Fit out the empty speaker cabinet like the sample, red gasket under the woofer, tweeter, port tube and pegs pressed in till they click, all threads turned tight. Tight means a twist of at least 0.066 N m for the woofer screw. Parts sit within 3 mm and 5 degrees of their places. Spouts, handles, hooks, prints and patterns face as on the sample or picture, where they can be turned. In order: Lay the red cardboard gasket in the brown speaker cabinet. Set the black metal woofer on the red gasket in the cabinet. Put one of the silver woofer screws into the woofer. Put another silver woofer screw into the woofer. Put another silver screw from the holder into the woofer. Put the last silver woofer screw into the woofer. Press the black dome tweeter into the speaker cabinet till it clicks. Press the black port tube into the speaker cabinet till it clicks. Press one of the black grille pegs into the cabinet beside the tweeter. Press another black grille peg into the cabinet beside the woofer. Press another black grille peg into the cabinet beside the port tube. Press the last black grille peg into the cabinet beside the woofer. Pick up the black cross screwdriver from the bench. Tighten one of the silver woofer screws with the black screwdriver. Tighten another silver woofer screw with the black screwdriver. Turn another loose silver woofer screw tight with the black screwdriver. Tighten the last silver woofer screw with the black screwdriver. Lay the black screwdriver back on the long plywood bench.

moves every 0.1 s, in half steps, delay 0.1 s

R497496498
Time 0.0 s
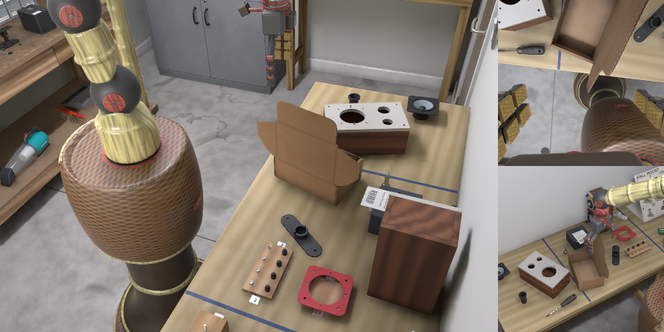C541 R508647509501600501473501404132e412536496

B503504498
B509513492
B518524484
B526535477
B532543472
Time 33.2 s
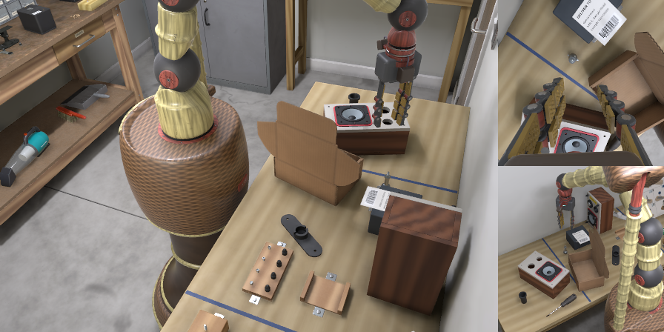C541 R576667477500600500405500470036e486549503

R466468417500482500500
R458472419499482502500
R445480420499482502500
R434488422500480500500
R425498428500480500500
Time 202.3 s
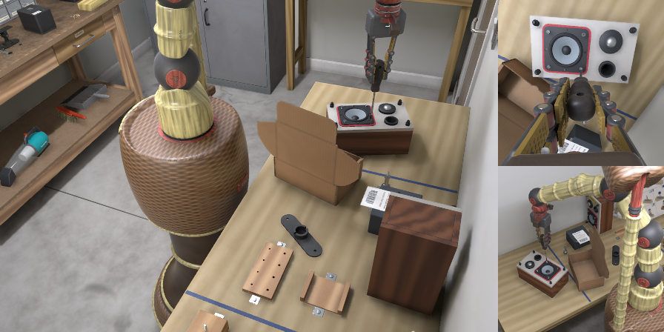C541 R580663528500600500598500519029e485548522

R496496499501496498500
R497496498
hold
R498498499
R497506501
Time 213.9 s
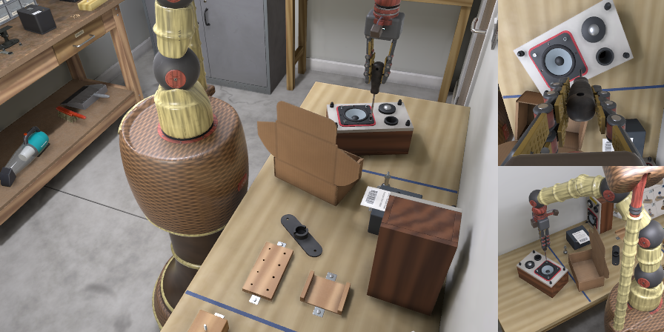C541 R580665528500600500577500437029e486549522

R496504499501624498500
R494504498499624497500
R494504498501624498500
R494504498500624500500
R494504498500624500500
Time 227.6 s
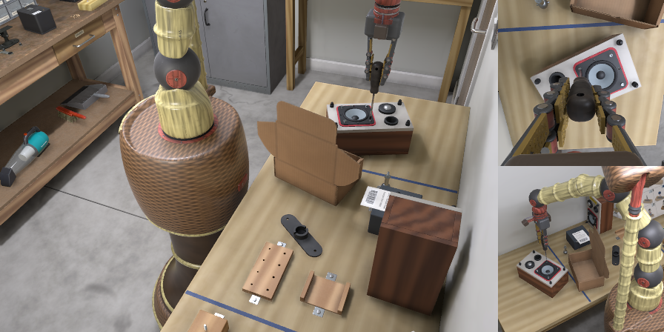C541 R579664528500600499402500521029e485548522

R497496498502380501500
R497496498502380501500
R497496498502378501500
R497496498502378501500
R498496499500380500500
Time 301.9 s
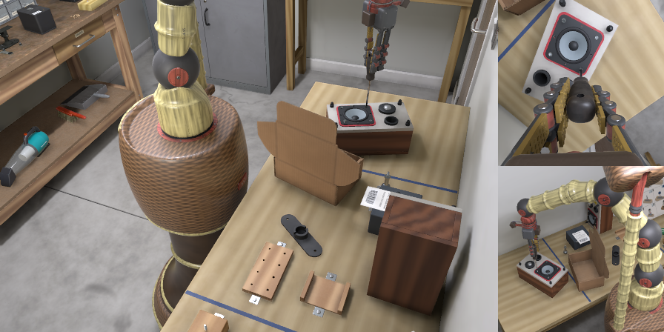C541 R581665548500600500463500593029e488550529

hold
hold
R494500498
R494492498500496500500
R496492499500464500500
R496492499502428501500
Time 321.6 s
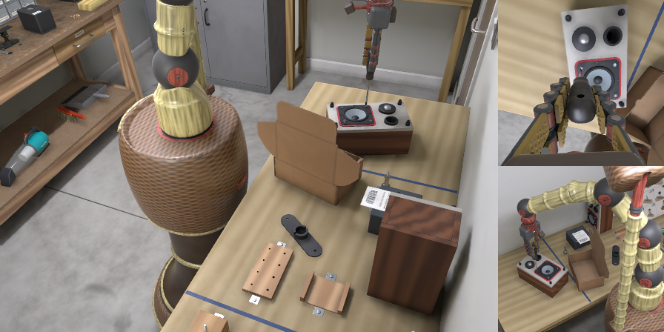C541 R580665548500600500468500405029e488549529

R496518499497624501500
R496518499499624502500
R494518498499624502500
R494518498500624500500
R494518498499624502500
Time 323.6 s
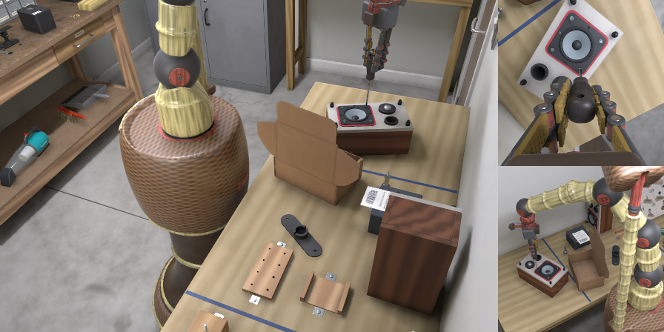C541 R580665548500600500427500568029e488549529

R493496500502380501500
R496498499502380501500
R496498499500380500500
R495496497500378500500
R494496498502378501500
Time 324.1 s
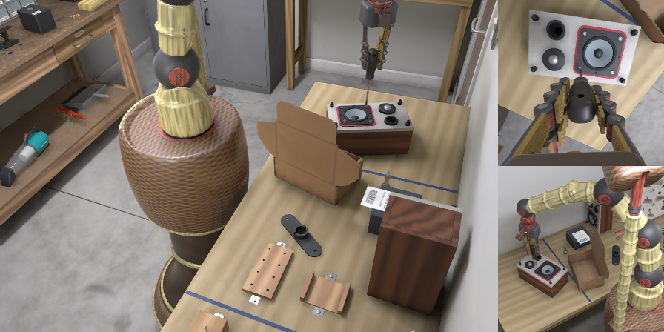C541 R580665548500600500406500465029e487549529

R495496497502380501500
R495496497502380501500
R495496497500378500500
R498496496500378500500
R498496496500378500500
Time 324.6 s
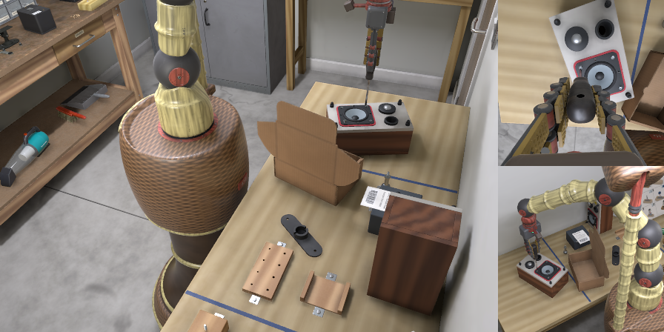C541 R579665548500600500491500400029e487549529

R498496496502378501500
R498496496502378501500
R498496496500380500500
R499496497500380500500
R498496499500378500500
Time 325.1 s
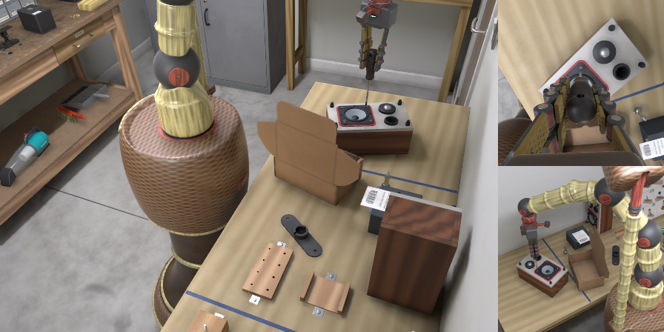C541 R580665547500600500586500448029e487549529

R498496499502380501500
R498496499502390501500
R498496499500408500500
R498496499500446500500
R497496501500480500500
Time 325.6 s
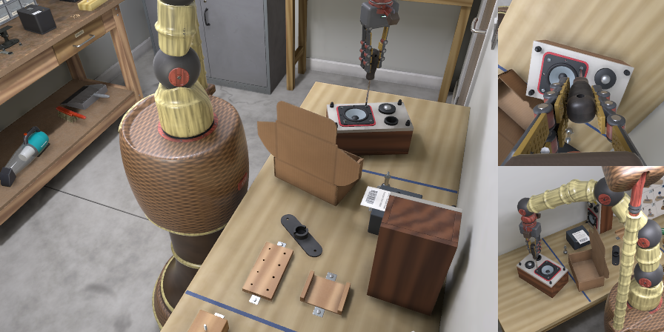C541 R580665547500600500595500532029e487549529

hold
hold
R497508498
R497516501501506498500
R496514499500534500500
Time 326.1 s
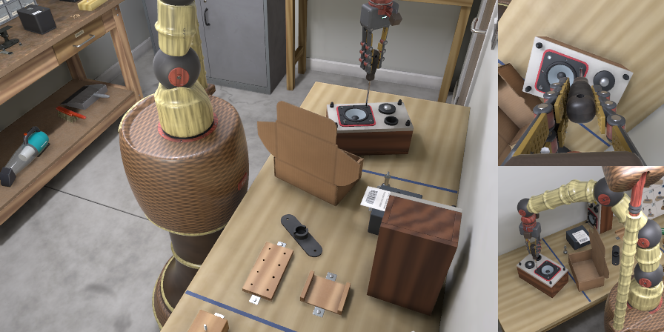C541 R580666547501600500595499532029e488549529

R494512498500568500500
R494512498500596500500
R494512498500614500500
R493512500500622500500
R493512500500622500500
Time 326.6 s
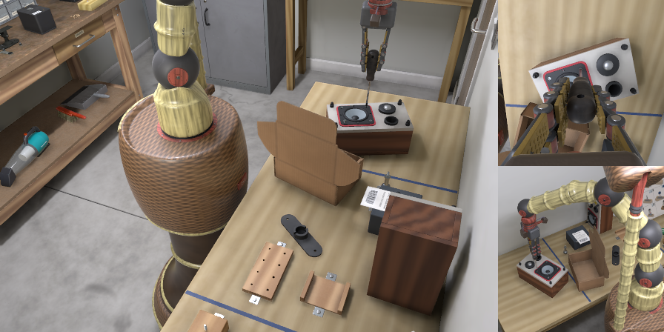C541 R580666547500600499586499449029e488550529

R493512500500622500500
R493512500501624498500
R493512500501624498500
R493512500500622500500
R494512501500622500500
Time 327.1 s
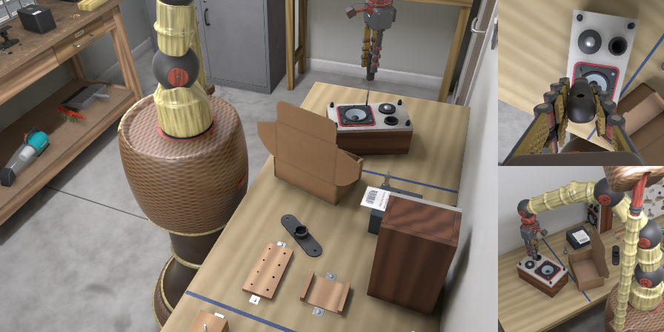C541 R580666548500600499492499400029e488550529

R494512501500620500500
R494512501501608498500
R496512499501588498500
R496512499503552499500
R496512499503520499500
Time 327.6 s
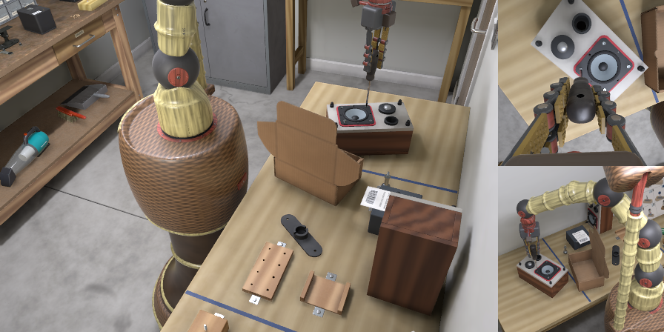C541 R580666548500600499420499440029e489550529

hold
hold
R494510498500542500500
R497510498500584500500
R497510498501608498500
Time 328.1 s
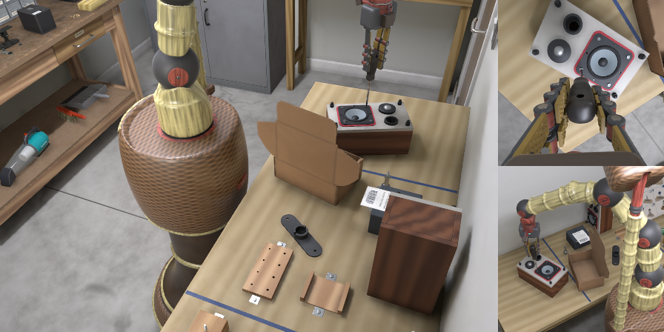C541 R580666548500600499406500467029e489550529

R495510497501616498500
R495510497501614498500
R497510498500600500500
R496510499500560500500
R496510499500522500500
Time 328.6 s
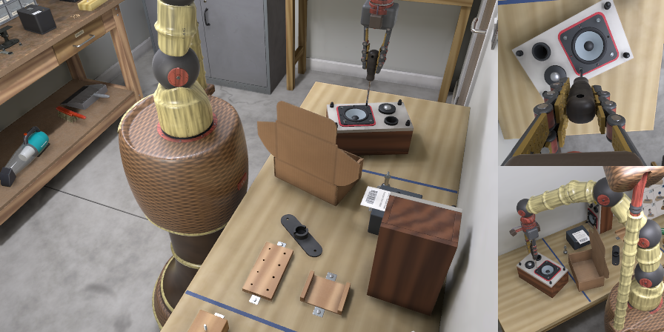C541 R581666548499600500414500551029e489550529

hold
R494510498
R494510498501508498500
R494510498501538498500
R494510498500570500500
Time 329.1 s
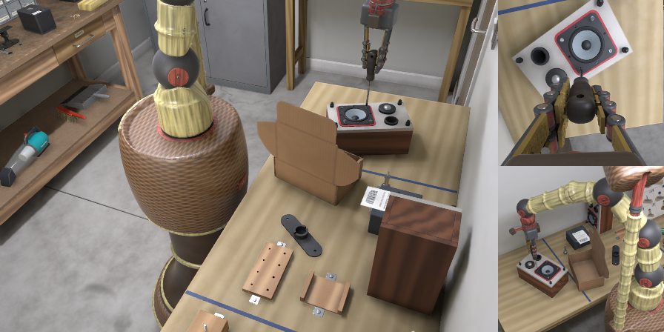C541 R581666548500600500422500562029e489550529

R494510498500586500500
R494510498500582500500
R494510498500554500500
hold
hold
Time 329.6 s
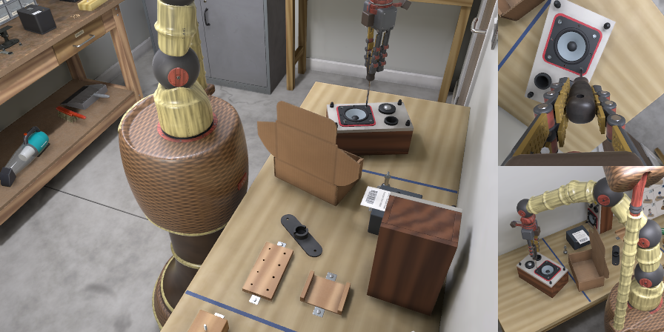C541 R581666548500600500465500594029e489550529

hold
R494502498
R494494498502494501500
R496492499502464501500
R494492501502428501500
R494494501500400500500
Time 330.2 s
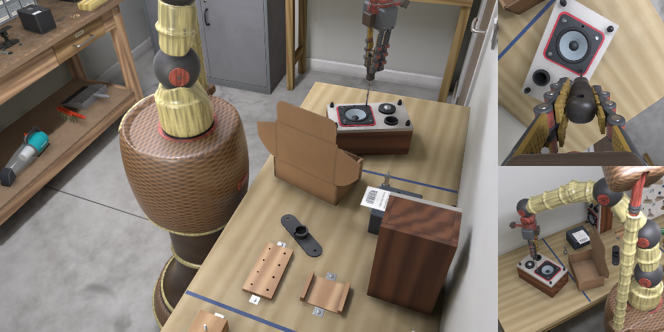C541 R581666548500600500441500581029e488550529

R493494500500386500500
R496496499502380501500
R496496499502378501500
R497496498502380501500
R494496498502380501500
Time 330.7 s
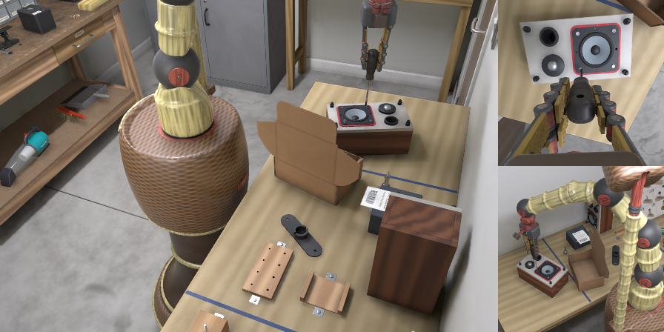C541 R580666548500600500401500486029e488549529

R494496498502378501500
R494496498500378500500
R497496498500378500500
R497496498500380500500
R497496498502380501500
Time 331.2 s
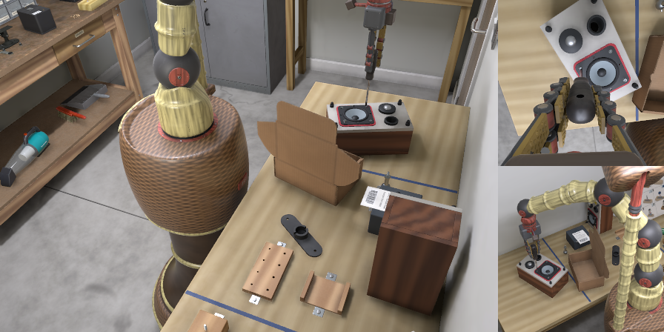C541 R580665548500600500470500405029e487549529

R496496495502378501500
R496496495500378500500
R497496498500378500500
R498496499500378500500
R499496497500380500500
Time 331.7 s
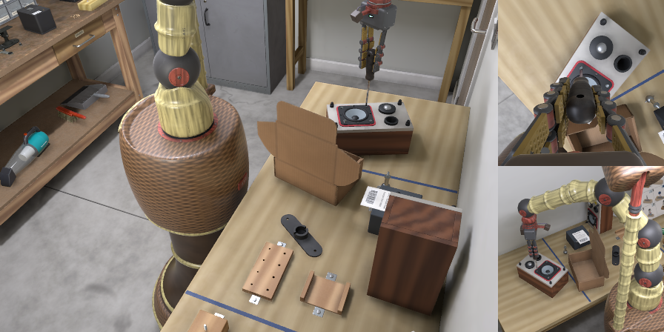C541 R580665547500600500573500432029e487549529

R499496497502380501500
R498496499502380501500
R498496499500390500500
R498498499500408500500
R496506499500446500500
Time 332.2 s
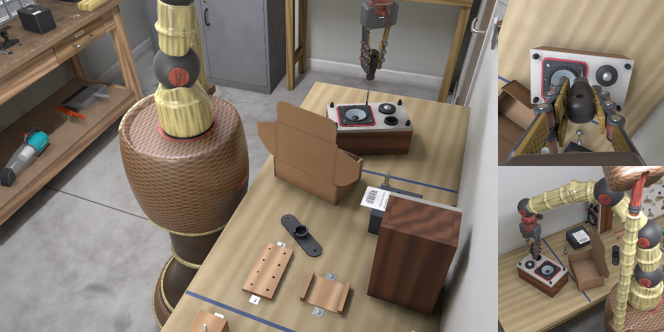C541 R580666547500600500597500526029e488549529

R496512499500486500500
R496510499500538500500
R496510499500580500500
R496510499500606500500
R496508499500616500500
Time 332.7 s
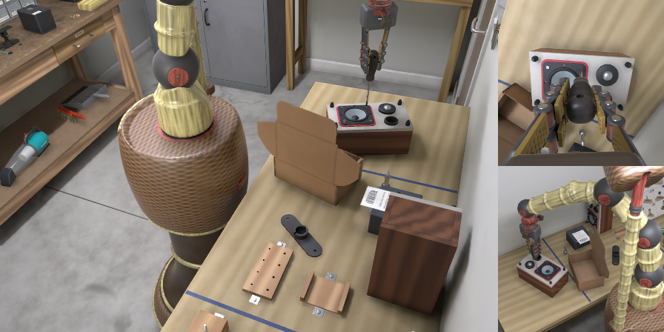C541 R580666547500600500599500486029e488550529

R494508498500614500500
R494508498501602498500
R494508498501564498500
R496508499500526500500
hold
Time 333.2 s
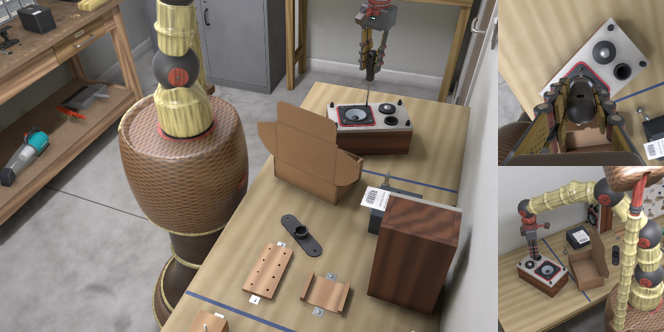C541 R580666547500600500568500427029e488550529

hold
R494510498500532500500
R494510498501560498500
R494510498501574498500
R496510499500570500500
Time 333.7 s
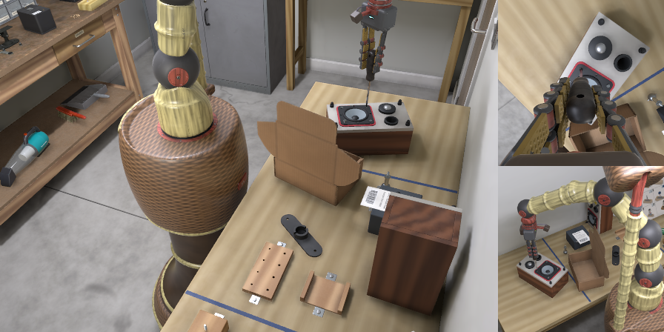C541 R580666548500600500541500409029e488550529

R496510499500546500500
R496510499500520500500
R494510498500508500500
hold
hold
R495506497500500500500
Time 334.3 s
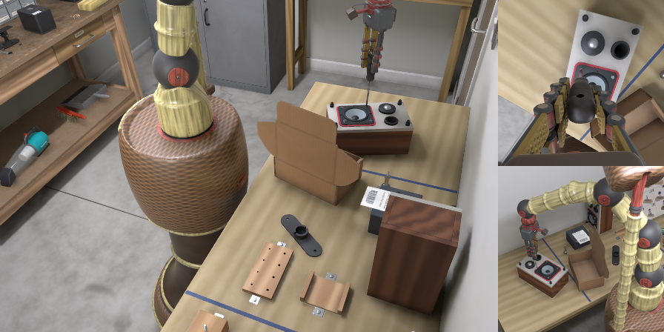C541 R580666548500600500523500403029e488550529

R495502497500494500500
R494490498500494500500
R492478497500492500500
R488464492500460500500
R481462485502424501500
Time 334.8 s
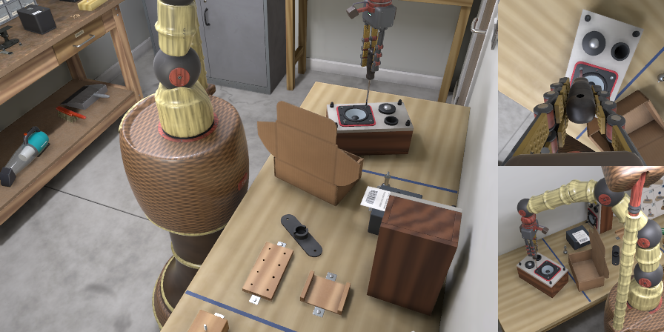C541 R579663547500600500538500407029e486548528

R476470479502406501500
R471478476500404500500
R469484474500402500500
R468488472499402502500
R468490472499402502500
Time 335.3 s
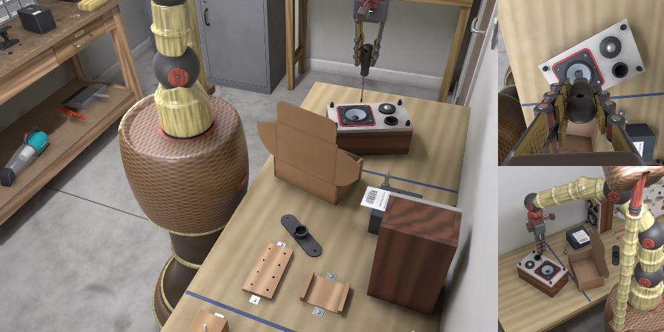C541 R572658541500600500596500471029e478544525

R468492472499402502500
R468494472500400500500
R468498472502400501500
R468502472502402501500
R470506473500402500500
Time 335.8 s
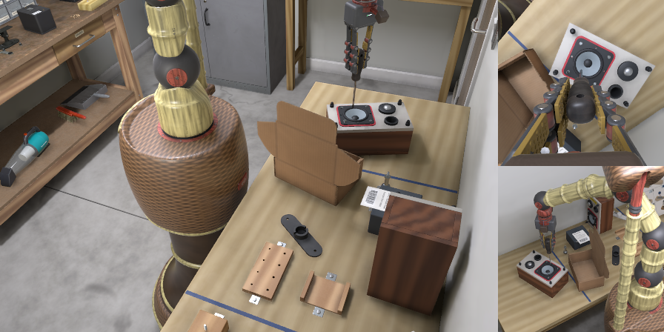C541 R565658534500600501582500558029e471542522

R471512476500402500500
R473518479499406502500
R481518485499422502500
R490514493500444500500
R495508497500470500500
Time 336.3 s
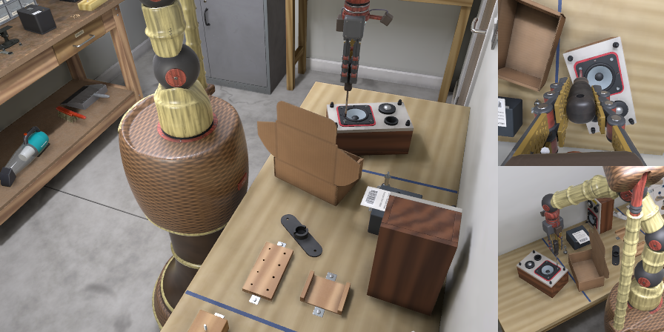C541 R560663529500600500520500598029e469542521

R497500498500490500500
hold
hold
hold
hold
R496504499
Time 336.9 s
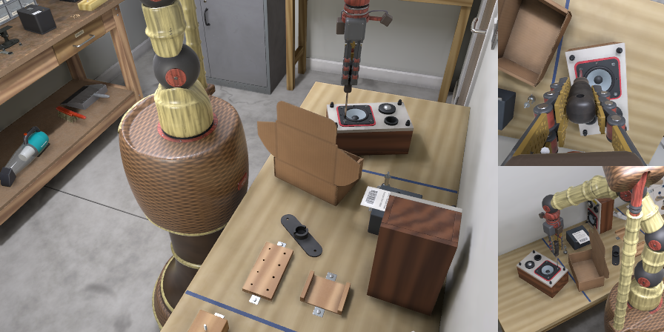C541 R560664529500600500516500599029e469542521

R497510498
R497510498
R497508498500504500500
R496508499500528500500
R496508499500556500500
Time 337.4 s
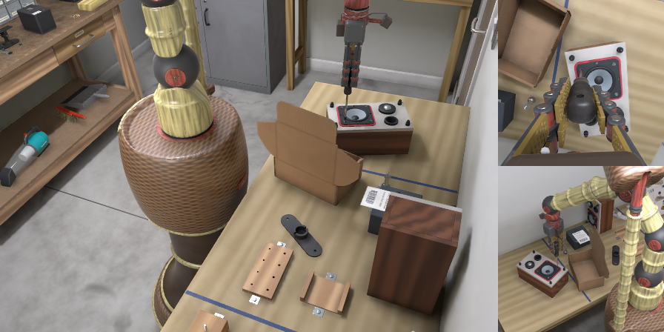C541 R560665529500600500524500597029e470542521

R496508499500586500500
R496508499501610498500
R494508498499620497500
R494508498499622497500
R494508498500624500500
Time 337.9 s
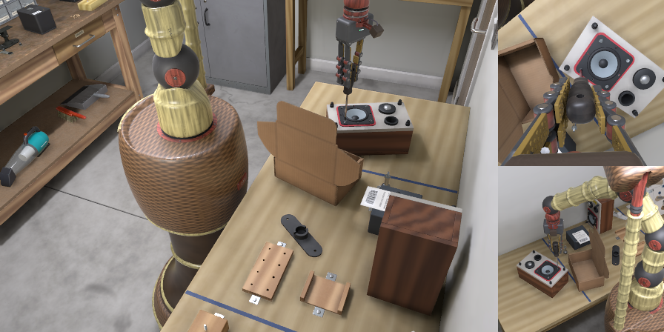C541 R560665529500600500593500537029e470542521

R495508497500624500500
R494508498500622500500
R494508498498622499500
R493508500498622499500
R494508498498624499500
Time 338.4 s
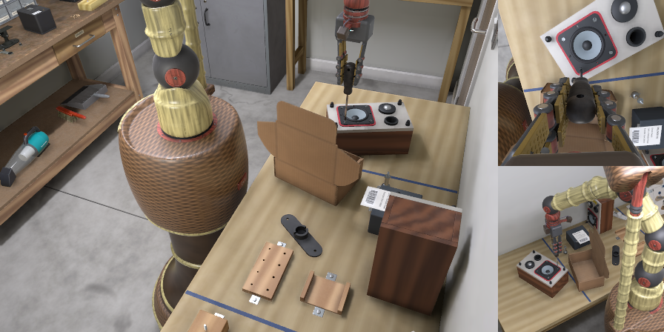C541 R560665529500600500573500432029e470542521

R494508498498624499500
R494508498500622500500
R494508498498622499500
R493508500498622499500
R493508500498624499500
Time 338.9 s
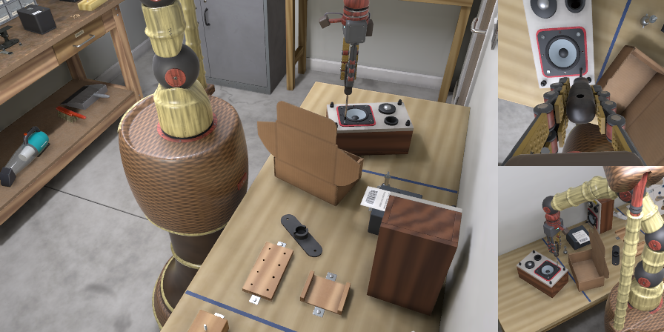C541 R560665529500600500471500404029e470542521

R496508499500624500500
R496508499500622500500
R496508499500622500500
R494508498500622500500
R494506498500622500500
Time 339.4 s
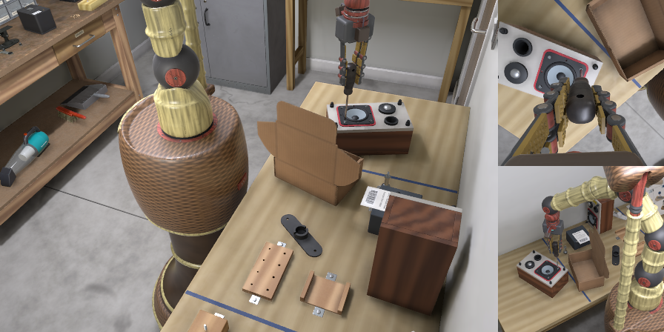C541 R560666529500600500401500485029e471543521

R493506500498624499500
R494508501498624499500
R496508499500622500500
R497508498500618500500
R494508498501600498500
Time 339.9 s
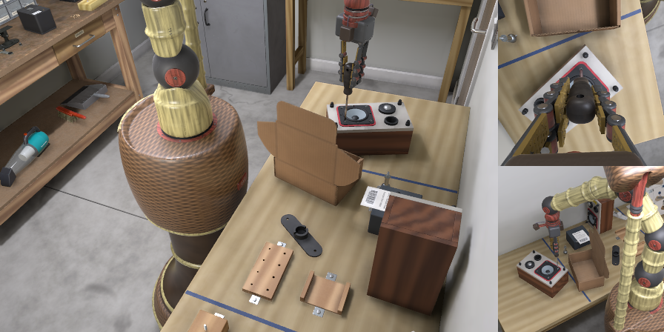C541 R560666529500600500443500582029e471543522

R494506498501576498500
R494506498500544500500
hold
hold
hold
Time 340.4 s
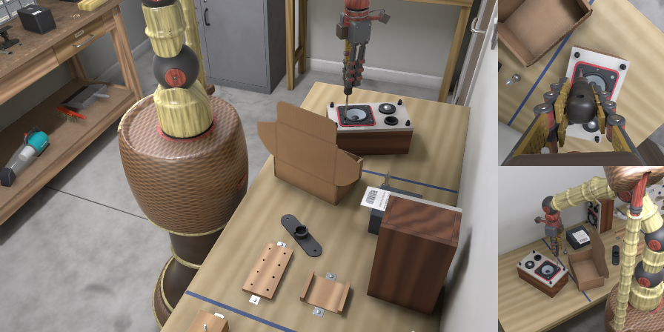C541 R560666529500600500475500597029e471543521

R493498500
R493492500501494498500
R493490500502464501500
R496492499502428501500
R497496501502400501500
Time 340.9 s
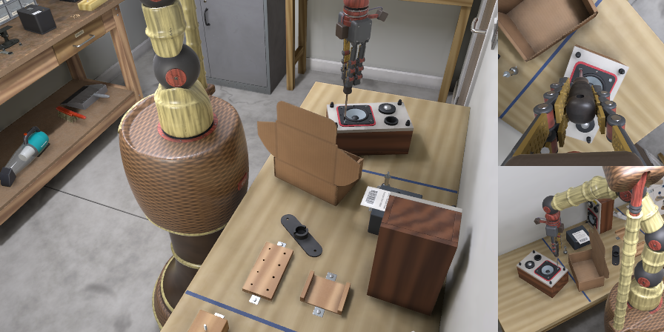C541 R560665529500600500451500587029e470542521

R497496501502386501500
R496496499502380501500
R496496499502380501500
R496496499502380501500
R496496499500378500500
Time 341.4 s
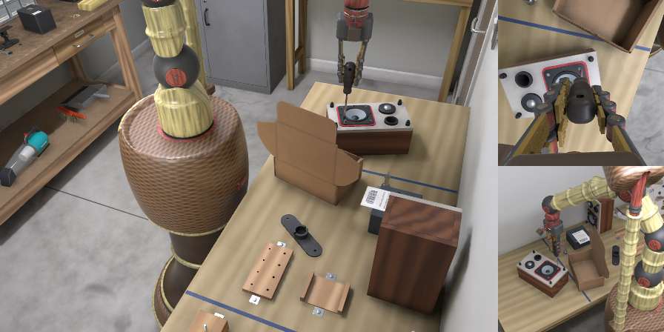C541 R560665529499600500400499497029e470542521

R496496499501378498500
R494496498502378501500
R495496497502378501500
R497496498502380501500
R497496498500380500500
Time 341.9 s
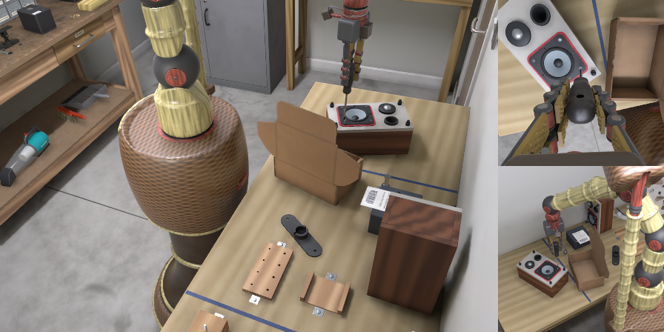C541 R559665529500600500459500409029e469542521

R497496498500378500500
R497498498500378500500
R497498498502378501500
R499496497502378501500
R499496497502380501500
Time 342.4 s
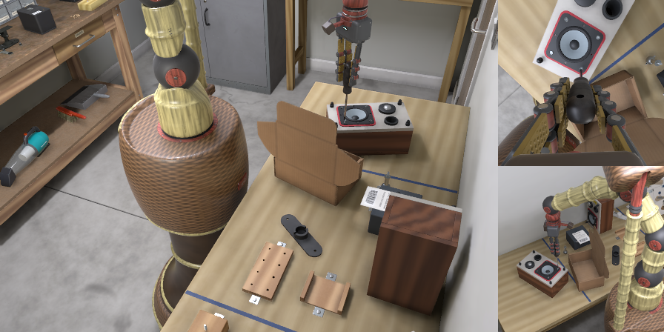C541 R559665529500600500565500424029e469542521

R498496499500380500500
R498496499500380500500
R498496499500390500500
R498498499502408501500
R497504498503446499500
